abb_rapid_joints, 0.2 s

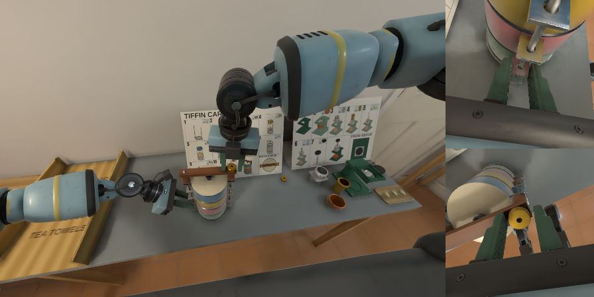R joints 141 22 -112 108 -68 73 91, 432 -68 243, 0 0 -100, -23 -97 0, 34. L joints 100 45 -109 104 -58 28 -65, 438 75 50, -3 -76 -65, -100 4 0, 22. Torso joints 437. Base. Head -7 45. Camera 178 -10 571, 70 -9 -71, -13 -99 0
T_ROB_R: MoveAbsJ [141.3,22.3,-112.1,108.3,-67.8,72.7,91.0], vmax, fine, tool0;
T_ROB_R: g_MoveTo 34.0;
T_ROB_L: MoveAbsJ [99.7,45.3,-109.2,104.0,-57.9,27.9,-65.0], vmax, fine, tool0;
T_ROB_L: g_MoveTo 21.7;
Set_torso [436.8];
Set_base [0.0,0.0,0.0];
Set_head [-7.3,44.9];

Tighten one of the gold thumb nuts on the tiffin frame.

T_ROB_R: MoveAbsJ [139.1,23.1,-109.2,108.3,-69.6,75.3,64.5], vmax, fine, tool0;
T_ROB_L: MoveAbsJ [100.0,45.5,-109.2,104.3,-58.0,27.8,-64.8], vmax, fine, tool0;
T_ROB_L: g_MoveTo 0.0;
Set_torso [435.7];
Set_base [0.0,-0.2,0.0];
